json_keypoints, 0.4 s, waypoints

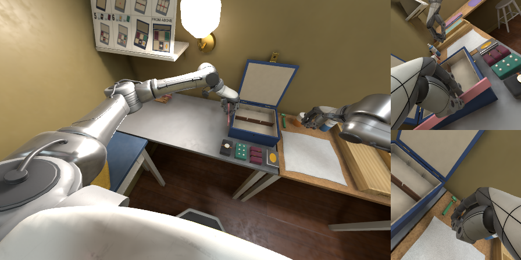R 642 -368 144, 0 0 -100, 100 8 0, 0, tips 21 63 125, 25 79 135, 7 62 135, -12 52 128. L 657 -8 130, 2 -12 -99, -6 99 -12, 0, tips 17 -43 134, 26 -58 135, 7 -58 135, -12 -47 60. Base. Camera 129 20 604, 60 18 -78, 28 -96 0
{"right": {"points": [641.9, -368.5, 263.8, 632.0, -369.2, 143.7, 651.9, -367.5, 143.8], "thumb": [21.3, 62.6, 125.1], "index": [24.6, 78.8, 135.2], "middle": [6.9, 61.6, 135.3], "ring": [-12.3, 51.7, 128.5]}, "left": {"points": [653.8, 5.4, 248.9, 656.1, 1.4, 128.6, 657.4, -18.4, 130.9], "thumb": [17.3, -43.0, 133.9], "index": [25.8, -58.5, 134.9], "middle": [6.8, -57.8, 134.7], "ring": [-11.5, -47.1, 60.2]}, "base": [0.0, 0.0, 0.000]}

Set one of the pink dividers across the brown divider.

{"right": {"points": [641.8, -368.7, 263.7, 631.9, -369.2, 143.7, 651.9, -367.5, 143.7], "thumb": [21.0, 62.6, 125.1], "middle": [6.9, 61.7, 135.4], "ring": [-12.3, 51.9, 128.7]}, "left": {"points": [682.4, -112.0, 239.5, 683.2, -114.0, 119.1, 680.8, -133.8, 121.1], "thumb": [16.3, -61.2, 126.1], "index": [23.6, -49.1, 131.2], "middle": [5.9, -50.7, 130.6], "ring": [-11.6, -46.5, 60.4]}}
